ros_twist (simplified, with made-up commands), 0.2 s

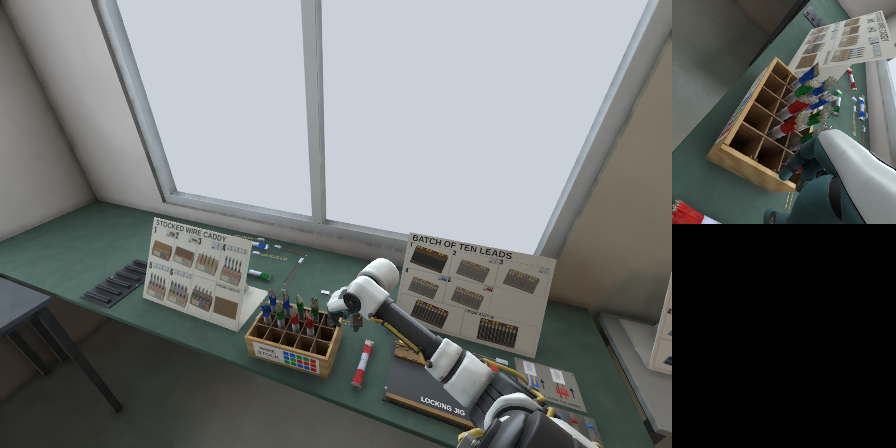R 438 -417 931, -7 -17 -98, 90 41 -13, 19, tips 15 23 125, 15 71 126, 6 44 75, -10 40 66, -21 39 60. Base. Head -40 32. Camera 60 -63 1574, 65 -55 -53, -64 -76 0

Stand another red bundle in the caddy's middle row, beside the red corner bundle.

twist: {linear: {x: -0.053, y: -0.152, z: -0.146}, angular: {x: -0.14, y: -0.23, z: 0.29}}
gripper: {position: 0.019}
thumb: {thumb_x: 0.000, thumb_y: 0.000, thumb_z: 0.000}
index: {index_x: 0.000, index_y: 0.000, index_z: 0.000}
middle: {middle_x: 0.000, middle_y: 0.000, middle_z: 0.000}
ring: {ring_x: 0.000, ring_y: 0.000, ring_z: 0.000}
little: {little_x: 0.000, little_y: 0.000, little_z: 0.000}
cmd_vel: {linear: {x: 0.000, y: 0.000}, angular: {z: 0.00}}
head: {pan: 0.00, tilt: 0.00}
